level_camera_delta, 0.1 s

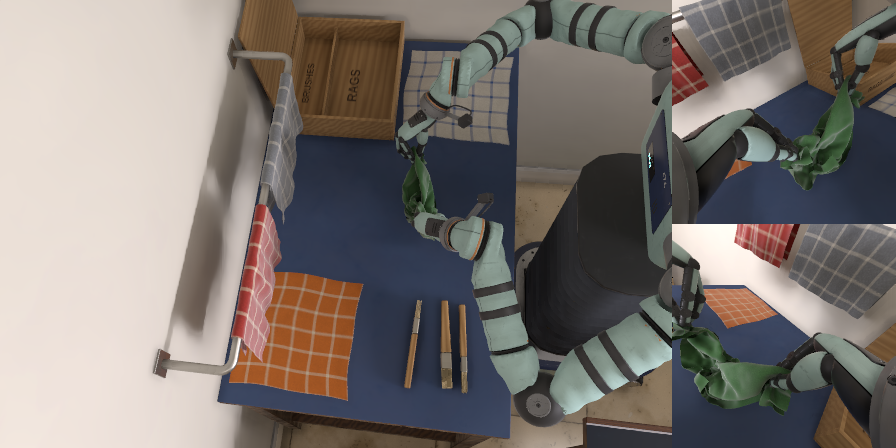R 60 1208 649, 6 93 -36, -99 0 -17, 0, tips 12 33 106, 19 41 105, 3 41 106. L 87 1207 501, 9 90 42, 98 0 -22, 0, tips 13 -36 106, 19 -40 105, 7 -43 107. Base. Camera 1364, -8 92 38, 100 9 0

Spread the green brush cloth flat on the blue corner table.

R507484501498509499501t502514495i498493497m501495498 L492484489499497500501t502474489i497514493m497511494 B500500500
